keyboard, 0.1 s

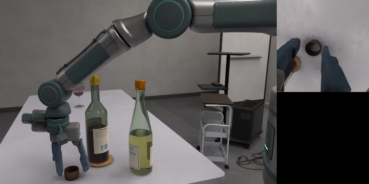R -239 389 677, 0 100 0, -99 0 -14, 63. Camera 417, 0 21 98, 100 1 0

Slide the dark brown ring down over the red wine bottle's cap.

> d1 f4
